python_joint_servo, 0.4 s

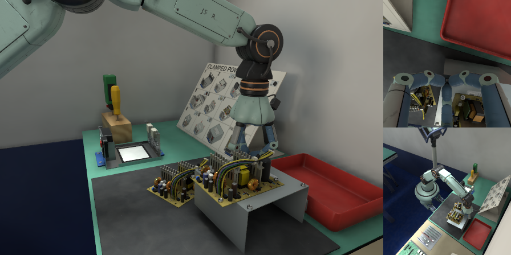R joints 9 32 69 2 67 93, 584 -91 83, 0 0 -100, -23 -97 0, 9, tips 0 -13 131, 10 6 132, -11 6 133. Torso joints 93. Base. Camera 247 -522 330, 39 87 -31, 91 -41 1
arm.servo_j([0.161, 0.550, 1.199, 0.040, 1.174, 1.625])
arm.gripper.move(0.009)
arm.move_thumb(0.000, -0.013, 0.131)
arm.move_index(0.010, 0.006, 0.132)
arm.move_middle(-0.011, 0.006, 0.133)
torso.move(0.093)
base.move(0.000, 0.000, 0.000)

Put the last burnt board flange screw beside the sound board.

arm.servo_j([0.157, 0.561, 1.177, 0.039, 1.184, 1.630])
arm.move_thumb(0.000, -0.012, 0.131)
arm.move_middle(-0.012, 0.007, 0.133)
